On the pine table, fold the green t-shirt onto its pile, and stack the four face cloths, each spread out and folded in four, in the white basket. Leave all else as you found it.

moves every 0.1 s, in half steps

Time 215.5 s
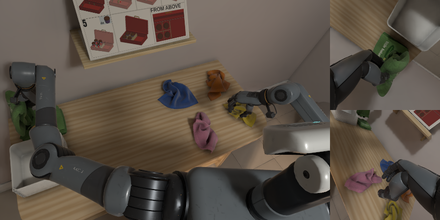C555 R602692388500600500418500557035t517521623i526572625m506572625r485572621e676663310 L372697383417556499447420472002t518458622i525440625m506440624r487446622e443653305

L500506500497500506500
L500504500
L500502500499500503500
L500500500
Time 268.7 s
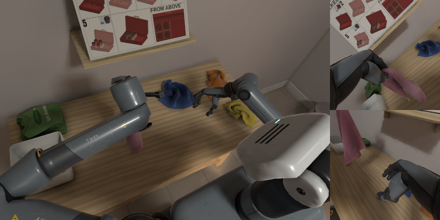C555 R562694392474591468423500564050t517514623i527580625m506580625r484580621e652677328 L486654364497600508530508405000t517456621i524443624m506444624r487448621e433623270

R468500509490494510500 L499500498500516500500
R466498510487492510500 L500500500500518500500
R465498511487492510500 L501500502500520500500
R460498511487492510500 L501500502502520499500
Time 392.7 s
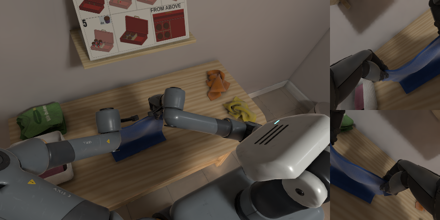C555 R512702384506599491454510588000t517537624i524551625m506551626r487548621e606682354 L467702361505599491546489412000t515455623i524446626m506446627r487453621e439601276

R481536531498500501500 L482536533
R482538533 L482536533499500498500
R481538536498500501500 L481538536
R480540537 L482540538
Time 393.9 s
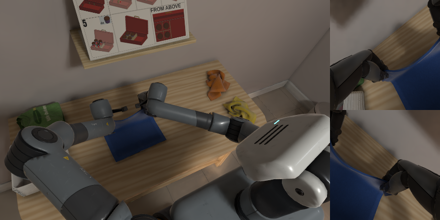C555 R500726408507599487454514588000t517537624i524551625m506551626r487548621e592679357 L455726384507599487546485413000t515455623i524446626m506446627r487453621e446619298

R484528532500500500500 L483528530500500500500
R483528530499500498500 L484528532
R484528532 L484528532499500498500
R484528532498500501500 L484528532
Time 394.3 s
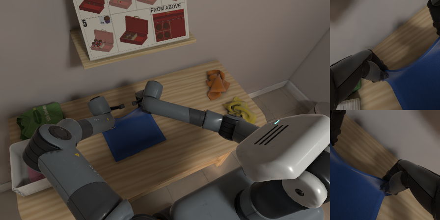C555 R496732415508599487454516587000t517537624i524551625m506551626r487548621e585677358 L451732391508599486546484413000t515455623i524446626m506446627r487453621e450626303

R484526532 L484526532
R483522530500500500500 L484524529498500501500
R485522527 L485522527
R487522526500500500500 L487522526
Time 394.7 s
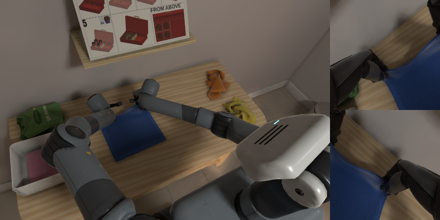C555 R493738421508599485454517587000t517537624i524551625m506551626r487548621e576673358 L448738398508599485546483413000t515455623i524446626m506446627r487453621e455633308

R488520523 L486520524500500500500
R489516520499500498500 L489516520e526528517
R491512517 L491514517e525524516
R493508513 L493510513500500500500
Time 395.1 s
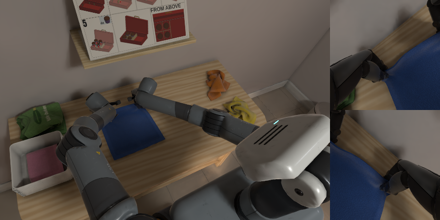C555 R490741425509598485454518587000t517537624i524551625m506551626r487548621e567668356 L446741402508598485546482413000t515455623i524446626m506446627r487453621e461639312

R497506506 L497504506
hold
hold
L500500500
hold
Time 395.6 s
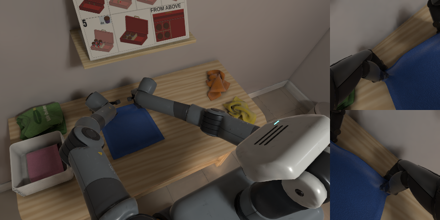C555 R490742426509598485454517587000t517537624i524551625m506551626r487548621e565667356 L446742402508598484546482413000t515455623i524446626m506446627r487453621e462641312

hold
R501494497501500502500 L502492496501500502500
R503486494504500502500 L505486493504500502500
R507482489505500504500 L505480488504500502500
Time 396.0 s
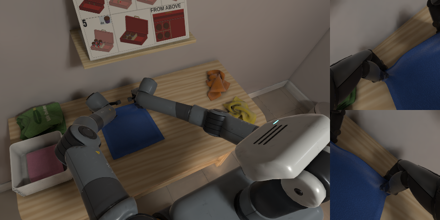C555 R490740425507599487454515587000t517537624i524551625m506551626r487548621e568669357 L446740401507599486546484413000t515455623i524446626m506446627r487453621e461639312

R509478488506500503500 L508478486505500502500
R508474486506500503500e545516511 L508474486506500503500e467476475
R507474484507500505500 L508474486509500504500
R509476483507500505500 L508474482509500504500
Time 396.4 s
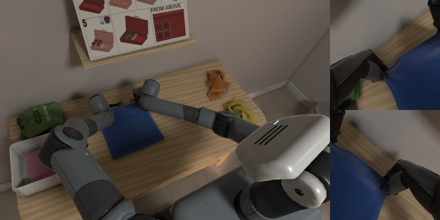C555 R492735422504600492454509588000t517537624i524551625m506551626r487548621e578673358 L448735399504600492547491412000t515455623i524446626m506446627r487453621e454633307

R509476483507498505500 L510476481509500504500
R511478482507498505500 L511478482509500504500
R512482481509500504500 L512482481509500504500
R511486480509500504500 L511486480509500504500
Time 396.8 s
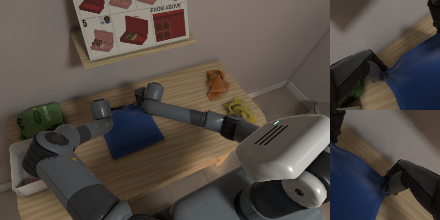C555 R494730419500600499453501588000t517537624i524551625m506551626r487548621e586677358 L450730395500600499547499412000t515455623i524446626m506446627r487453621e448630301

R511488480510500506500 L512488477509498504500e480492472
R511488475511498507500 L514486476510498506500
R515488473511498507500 L515486473513500507500
R516488472513500507500 L517488470513500507500
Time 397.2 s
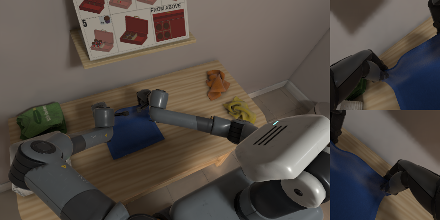C555 R497727414495600508452491588000t517537624i524551625m506551626r487548621e595681356 L453727390496600507548509413000t515455623i524446626m506446626r487453621e443630295

R518490471513500507500 L516492468513500507500
R517492470514498508500 L517492470514498508500
R517494470514498508500 L519494469514498508500
R517496470513500507500e536510482 L518496471513500507500e490508478
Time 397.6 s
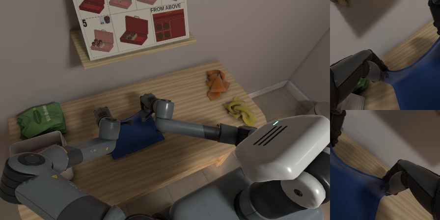C555 R500726407490598518453479586000t517537624i524550625m506551626r487548621e603685352 L457725383490598517548520414000t515455623i524446626m506447626r487453621e440632288

R518498471513500507500 L517498470513500507500e492510482
R516500472511498507500 L517502470513500507500e493510483
R516504472511500507500 L516504471513500507500e494518481
R516506472513500507500 L516506471513500507500e495518482
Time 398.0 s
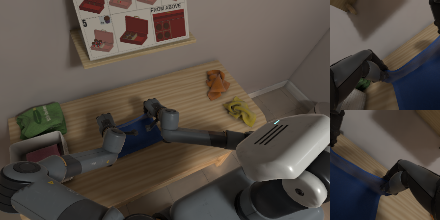C555 R504726402485595527454469583000t517537624i524550625m506551626r487548621e610687348 L460725377485595527546531417000t515455623i524446626m506447626r487453621e438634284

R516506472513500507500 L517508470513500507500
R516510472511500507500 L517510470511498507500
R515510473511500507500 L518510471510498506500
R516512475510500506500 L516514472510500506500
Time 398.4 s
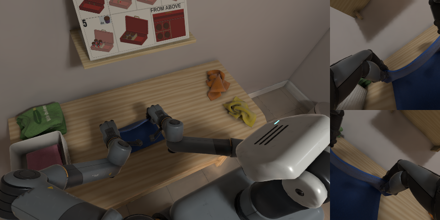C555 R507728396480592535455460580000t517537624i524550625m506551626r487548621e616690342 L464727371480592534545540420000t515455623i524446626m506447626r487453621e437639281

R516514475510498506500 L516516472510500506500
R514514476510500506500 L516514475510500506500
R514514476510500506500 L514514476510500506500e505520502
R512514477507500505500 L512516477507500505500
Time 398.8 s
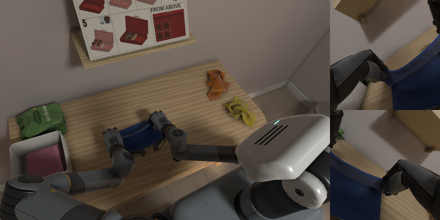C555 R510730391476588541457452576000t517537624i524550625m506551626r487548621e620692337 L467730366476588541544547424000t515456623i524446626m506447626r487453621e438643279

R513518479507500505500 L513518479507500505500
R512522481507500505500 L512522477507500505500
R512524481506500503500 L512526477506500503500
R511526480506500503500 L511526480506500503500
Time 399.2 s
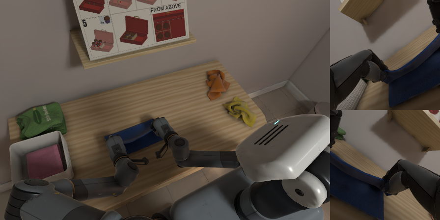C555 R513735387474585546458447574000t517537624i524550625m506551626r487548621e623693333 L469735361474585545542552426000t515456623i524446626m506447626r487453621e439649279

R510526481506500503500e507502492 L510526481506500503500
R509526483505500504500 L511526482506500503500
R509522488505500504500 L508522486
R507520489504500502500 L507518487504500502500e507514505
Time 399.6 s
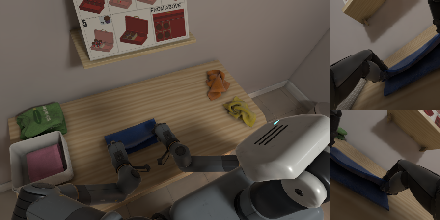C555 R514740383471582549459443572000t517537624i524550625m506551626r487548621e624694331 L471740358472583549541556428000t515456623i524446626m506447626r487453621e441654278

R504512491503500501500 L506514490
R502506495
R502502499
hold
hold
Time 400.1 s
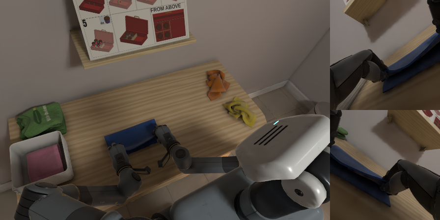C555 R515742382471582549459443571000t517537624i524550625m506551626r487548621e625694330 L472742357472582549541557428000t515456623i524446626m506447626r487453621e442655279

R502502499 L498502501
R501504497 L498504501
R501504497 L497506502
R501504497502500499500 L497504502
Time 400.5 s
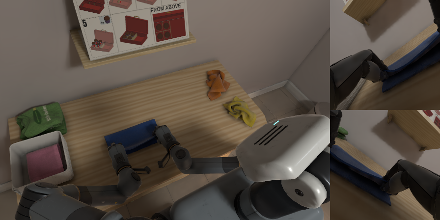C555 R515742382471582549459443571000t517537624i524550625m506551626r487548621e625694330 L471742357472582549541557429000t515456623i524446626m506447626r487453621e442656279

R502502499t504531486i499483492m500490494r500502500 L497502502t505474487i498519491m500510494r500497500
R500500500t502516495i500494497m500497497r500504500 L498500504t503490496i499510496m500505497r500496500
R498496504t500499499i501507500m500508499r499510500 L497498506t502507500i501494500m500496499r499490501
R497496506t500503499i500503499m500502498r500505500 L497496506t502504501i500501499m500501499r500496500
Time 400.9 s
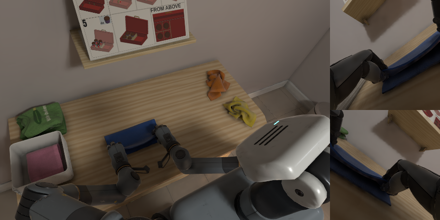C555 R515742382472582550459443571001t517538624i524555625m506555625r487554621e624694330 L470742358472582549541557429000t516459623i524443626m506444626r487446622e442656279

R495496507t500497499i501507499m500507499r499508500 L497494506t502510500i500496498m500496498r499493500
R495494507t500498500i500504499m500503500r500502500 L497494506t501505500i500500498m500499498r500498499
R497494506t500491500i501509499m500508500r499507500 L497494506t501510499i501493498m500492499r499492500
R497494506t500496500i500503500m500503500r500503500 L498494504t500503500i500497500m500497500r500497500
